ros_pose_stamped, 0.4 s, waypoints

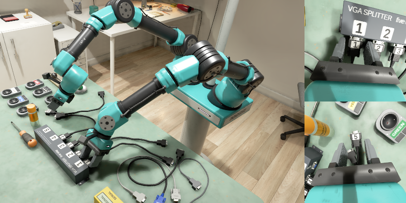R 797 -257 63, 44 -39 -81, -67 -75 -1, 44. L 817 105 43, 55 7 -83, 13 -99 0, 47. Camera 1075 669 765, -56 -58 -59, -76 64 10
right_pose: {position: {x: 0.7969, y: -0.2567, z: 0.0633}, orientation: {x: 0.888, y: -0.340, z: 0.291, w: 0.108}}
right_gripper: {position: 0.0440}
left_pose: {position: {x: 0.8168, y: 0.1055, z: 0.0434}, orientation: {x: -0.955, y: -0.061, z: -0.289, w: 0.016}}
left_gripper: {position: 0.0469}

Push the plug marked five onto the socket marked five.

right_pose: {position: {x: 0.8127, y: -0.2715, z: 0.0300}, orientation: {x: 0.878, y: -0.357, z: 0.294, w: 0.123}}
left_pose: {position: {x: 0.7785, y: 0.1163, z: 0.0985}, orientation: {x: -0.957, y: -0.055, z: -0.284, w: 0.013}}
